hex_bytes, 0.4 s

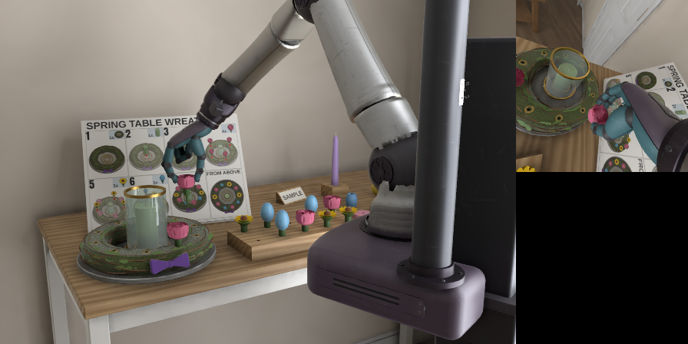R -176 319 1300, 1 100 0, -100 1 0, 33, tips 16 21 124, 24 69 125, 7 70 125, -10 42 56, -22 41 51. Base. Camera 1273, 0 23 97, 100 1 0

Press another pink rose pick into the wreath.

84C8B18D98027F97A3CEC800800800800800800800800800800800800800800800800800800
